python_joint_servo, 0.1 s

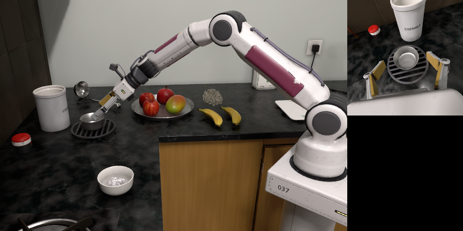R joints 79 50 75 -112 -24 -87, 279 -772 92, 50 -58 -64, -75 -66 0, 129. Camera 942 208 582, -69 -60 -41, -66 75 0
arm.servo_j([1.376, 0.870, 1.306, -1.952, -0.421, -1.514])
arm.gripper.move(0.129)

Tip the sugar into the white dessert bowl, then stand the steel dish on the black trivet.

arm.servo_j([1.399, 0.766, 1.394, -1.996, -0.445, -1.481])
arm.gripper.move(0.144)
